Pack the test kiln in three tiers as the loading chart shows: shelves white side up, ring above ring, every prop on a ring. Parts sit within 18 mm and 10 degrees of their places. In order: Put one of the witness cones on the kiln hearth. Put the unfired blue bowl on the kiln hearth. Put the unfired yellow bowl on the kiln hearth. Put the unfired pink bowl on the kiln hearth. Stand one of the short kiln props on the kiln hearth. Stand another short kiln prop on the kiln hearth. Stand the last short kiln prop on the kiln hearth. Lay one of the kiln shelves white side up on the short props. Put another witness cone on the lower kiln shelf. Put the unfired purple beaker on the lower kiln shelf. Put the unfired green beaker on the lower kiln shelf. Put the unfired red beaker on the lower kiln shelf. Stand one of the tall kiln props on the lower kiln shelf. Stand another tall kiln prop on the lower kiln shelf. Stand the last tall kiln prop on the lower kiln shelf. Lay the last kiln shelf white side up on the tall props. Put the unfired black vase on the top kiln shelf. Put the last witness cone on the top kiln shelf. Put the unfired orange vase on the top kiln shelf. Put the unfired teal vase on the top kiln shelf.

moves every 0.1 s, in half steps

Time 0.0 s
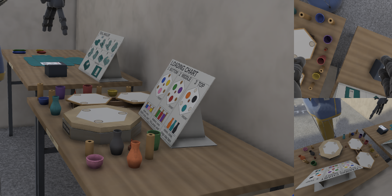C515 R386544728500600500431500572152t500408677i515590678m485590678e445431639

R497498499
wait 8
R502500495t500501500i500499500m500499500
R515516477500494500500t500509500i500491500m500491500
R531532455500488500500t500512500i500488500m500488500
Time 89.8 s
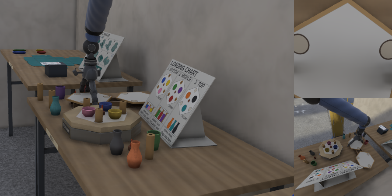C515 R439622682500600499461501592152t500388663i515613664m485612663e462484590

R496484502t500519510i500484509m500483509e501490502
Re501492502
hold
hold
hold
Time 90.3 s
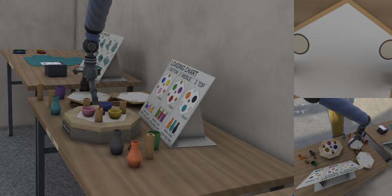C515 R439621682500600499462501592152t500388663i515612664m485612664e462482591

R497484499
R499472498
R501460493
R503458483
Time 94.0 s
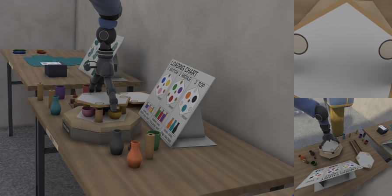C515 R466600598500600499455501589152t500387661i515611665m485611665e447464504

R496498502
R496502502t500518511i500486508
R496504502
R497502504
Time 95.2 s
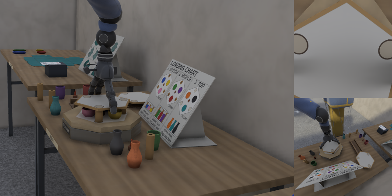C515 R465602598500600500455500589152t500386662i515611665m485611665e448466505

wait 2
R498498501t500511506i500493504m500491505
Rt500501501i500499501m500499501
R498496501t500499499i500501499m500501499
R498496501499498498500t500497498i500502498m500502498
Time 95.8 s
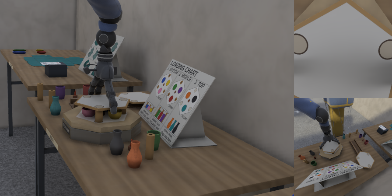C515 R465603598500600500455500589152t500385660i515613664m485612664e448466505

Rt500497497i500503498m500503498
Rt500496496i500508495m500507496
Rt500498497i500506496
Ri500503498m500504498
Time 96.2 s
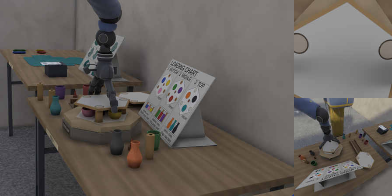C515 R466603598500600499454501589152t500381657i515618660m485618660e448466505

hold
R496496502
R496486502m500499500
R496464502
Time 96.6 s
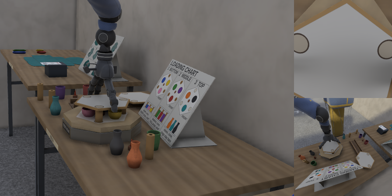C515 R465601598500600499454501589152t500381656i515618660m485618660e448465505

R498446501
R496434500
R496444502e493474490
R498468501m500502499
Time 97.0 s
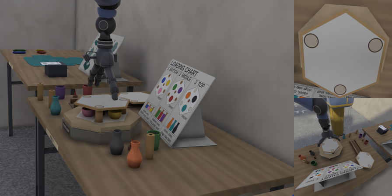C515 R465590598501600500454501589152t500381656i515618660m485617661e446460502

hold
hold
hold
Rt500501501i500500501m500499501
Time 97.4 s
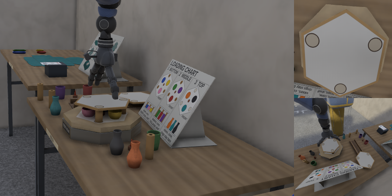C515 R466590598500600499454501589152t500381656i515618660m485619660e446460502

R496496502t500507507i500494505m500493506
Rt500516514i500483512m500483512
Rt500522517i500477515m500477515
Rt500522514i500478513m500478513
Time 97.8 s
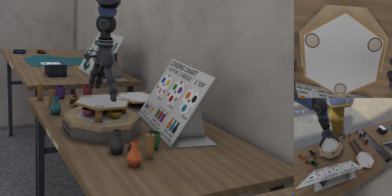C515 R465589598501600499454501589152t500399671i515601673m485601673e446459502

Rt500513508
hold
hold
hold
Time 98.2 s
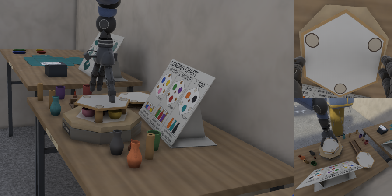C515 R465589598500600499454501589152t500408677i515591678m485591678e446459502

R493472513t500508500i500492500m500492500
R487448527503500501500t500512500i500488500m500488500
R475444553t500511500i500489500m500489500
R465456578500498500500t500509499i500489499m500490499e527478558
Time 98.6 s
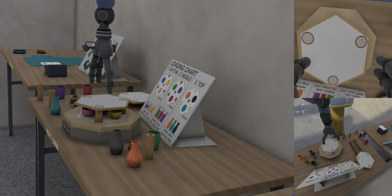C515 R462581606500600501454499589135t500420677i515578679m485578679e447457504

R457474598498496501500t500507500i500489500m500489500e539482586
R455490606498494501500t500506500i500489500m500489500e540486598
R454502604500492500500t500506500i500488500m500488500e537498600
R454506604500490500500t500507500i500489500m500489500e534502599
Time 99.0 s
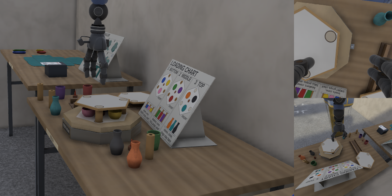C515 R453580627500600500449501586112t500429677i515563678m485564678e455453525

R453510602502490499500t500507500i500489500m500489500e530510604
R453516602502488499500t500508500i500488500m500488500e526512605
R454518604501488502500t500509500i500488500m500488500
R456518603501488502500t500509500i500488495m500488496
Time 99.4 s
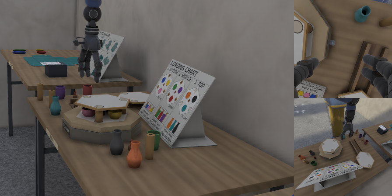C515 R444583649500600499442500582088t500439677i515549678m485550678e461454549

R453520602502486499500t500509500i500488489m500488490e513520610
R453522602502486499500t500509500i500487483m500487483e507520613
R453524602502488499500t500509500i500489487m500489486e503520608
R455526601502488499500t500511493i500490493m500490492
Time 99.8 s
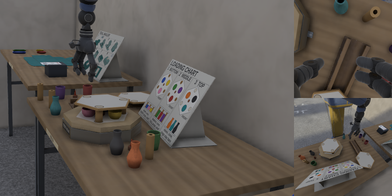C515 R434589670500600500435500576061t500450677i515533661m485533661e463458574

R455524601502488499500t500512488i500497497m500497497
R455526601500488500500t500512484i500496499m500495499
R455530601500488500500t500512488m500497500e485532608
R455532601502490499500t500509493e480528606
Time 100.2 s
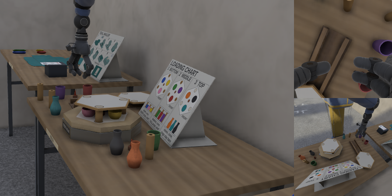C515 R425595692500600499429501570040t500466660i515528660m485528660e461464598

R456536596502492499500t500503501m500499500e479532596
R457542593502492499500i500495498m500495498e475538593
R463550586t500499499i500499500m500499500e472546588
R467558573502498499500t500504497e472550574
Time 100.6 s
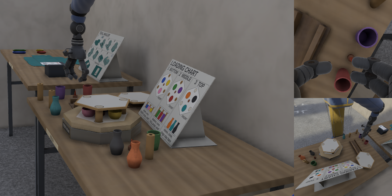C515 R418604709500600499426500567035t500468661i515526659m485525659e455471619

R479562547i500502501m500502501
R488558521t500502499
R496536506
R498512501
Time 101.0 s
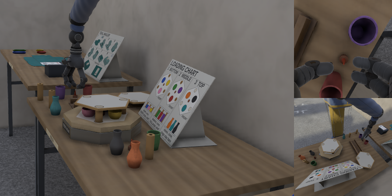C515 R415615715500600500425500567034t500471658i515527660m485527660e452480626

hold
hold
R499520503501500502500
R499540503504500503500
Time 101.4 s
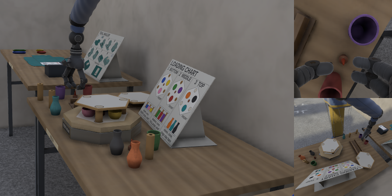C515 R415618716499600500425499567034t500471658i515527660m485527660e452481626

R498550501
R501540502
R497532504e495518507
R496520502e495514507
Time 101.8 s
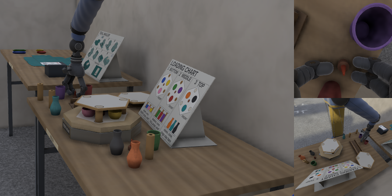C515 R415627716499600502425498567034t500471658i515527660m485527660e451488626

hold
hold
R497500499
hold
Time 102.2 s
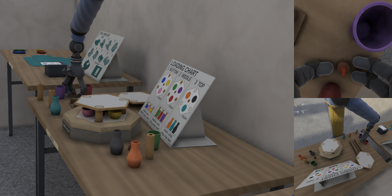C515 R415627716499600502425498567034t500471658i515527660m485527660e451488626

R498498501
hold
R498500501
R498502501
R498506501
R496506502
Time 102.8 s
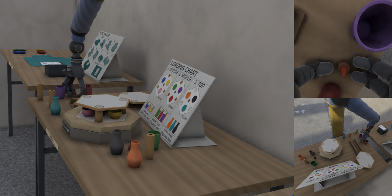C515 R416628716499600502425498567034t500471658i515527660m485527660e451489626

R496508502
R498498501
hold
Rt500501501
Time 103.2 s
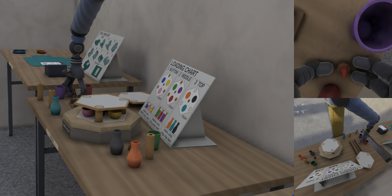C515 R415629716499600502425498567034t500470658i515527660m485527660e451489627

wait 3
Rt500501500m500499500
Rt500505500i500495500m500495500
R496498502498500501500
Rm500495500
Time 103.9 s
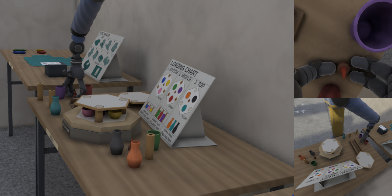C515 R415629716499600501425498567027t500475659i515524660m485524660e450489627

Rt500503500i500495500m500495500
Ri500495500m500495500
Rt500503500m500495500
Rt500503500i500495500m500495500
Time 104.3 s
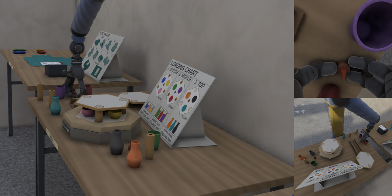C515 R415629716498600501425498567017t500478659i515518660m485517660e450489627

R497500499t500504500i500495500m500495500
Rt500501500m500495500
Ri500501500m500499500
Rt500502498i500499499m500498498
Rt500506497i500497498m500496497
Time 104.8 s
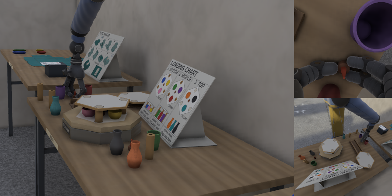C515 R415629716498600501425498567014t500479659i515516660m485516661e450490627

Rt500507496i500495497m500494496
Rt500504499i500497499m500496498
R498494501t500504498i500496498m500495497
R500468500
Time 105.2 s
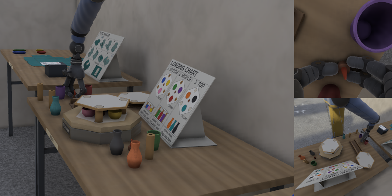C515 R415628716498600501425498567013t500480658i515516660m485516660e450489627

R502440495i500495498
R511418477
R522412455t500505498m500494497e526438449
R535420431500500500500e532438421
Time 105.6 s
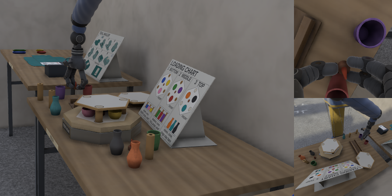C515 R418614711499600501425498567013t500480657i515516660m485515660e454479620

R539436418i500495497
R543446407
R543456402e525460398
R545456403
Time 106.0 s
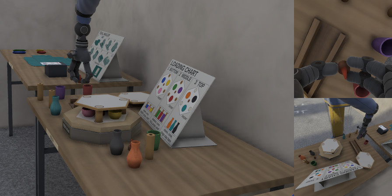C515 R427602692499600502425498567013t500480658i515516660m485515660e461469599

R543460402
R542460401
R543464398e506472392
R543466398e502468392
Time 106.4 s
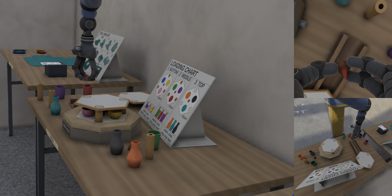C515 R437594671499600502425498567013t500480658i515516660m485515660e463462575

R541466399e496472390
R541466399e492476386
R542468396e486480384
R540470397e482480384
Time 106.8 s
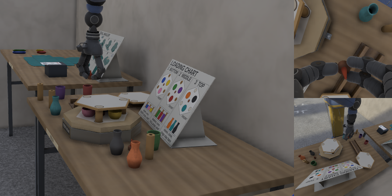C515 R446588649499600502425498566013t500480658i515516660m485515660e462456551

R539474395e476486386
R539472395e472488386
R539478395e468494393
R541482394e464496393
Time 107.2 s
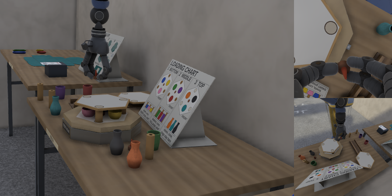C515 R455583627499600502425498566013t500480658i515516660m485515660e456453527

R539490395e461504396
R538502398e460510403
R536518402e463516418
R527538424
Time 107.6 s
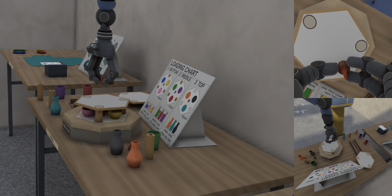C515 R464584605498600502425498566013t500480658i515516660m485515660e447455506

R518550451
R506554477
R502544495
R496524502
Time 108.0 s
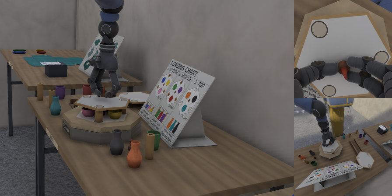C515 R466595598498600501425498567013t500480658i515516660m485515660e446460503

R496506502
hold
hold
hold
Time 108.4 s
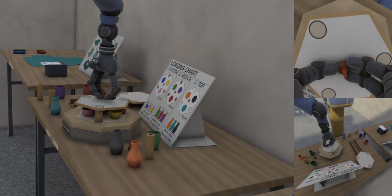C515 R466596598499600501425498567013t500480658i515516660m485515660e446461503

R498500501
R496504500t500504499i500494496e497516490
R496508500e496526488
R497508499e496526488
